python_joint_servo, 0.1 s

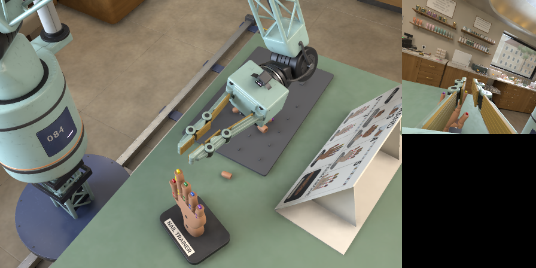R joints -26 53 106 -52 99 152, 635 7 257, -22 -97 -7, -96 20 20, 20. Torso joints 121. Base. Camera 972 -414 968, -37 51 -78, 84 55 -5
arm.servo_j([-0.461, 0.926, 1.851, -0.906, 1.732, 2.655])
arm.gripper.move(0.020)
torso.move(0.121)
base.move(0.000, 0.000, 0.000)

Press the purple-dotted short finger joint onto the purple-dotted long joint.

arm.servo_j([-0.507, 0.884, 1.895, -0.938, 1.645, 2.531])
